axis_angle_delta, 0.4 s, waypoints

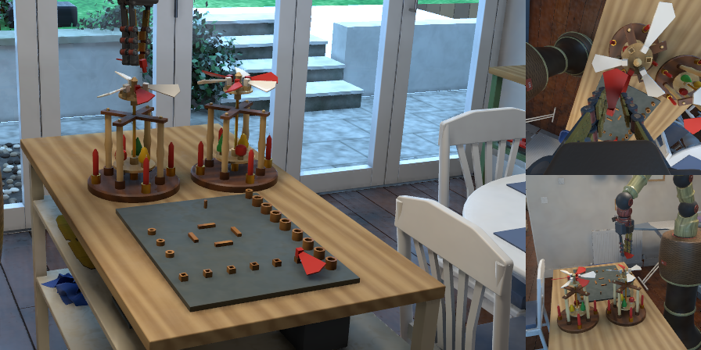R 603 181 1148, -10 -15 -98, 95 28 -14, 26. Base. Camera -308 -1543 1561, 56 75 -33, 81 -58 5

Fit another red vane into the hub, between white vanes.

position: -0.7 9.7 -1.6; rotation: 0.10 0.28 0.95 36.7; gripper: 2.2
base: 0.0 0.0 0.0
